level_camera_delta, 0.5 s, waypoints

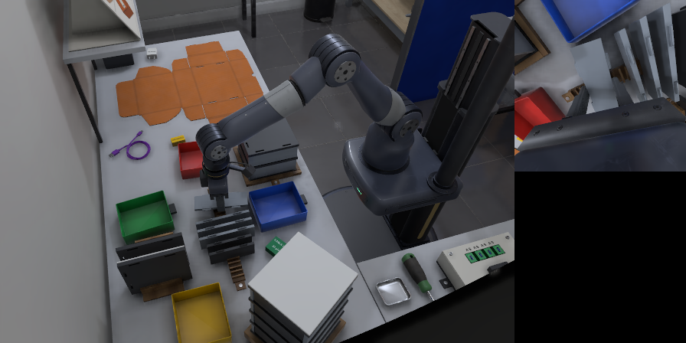R -107 920 698, 0 100 0, 11 0 -99, 45. Base. Camera 969, 0 76 66, 100 1 0

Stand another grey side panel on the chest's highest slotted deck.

R560430530502484500490 B500500500
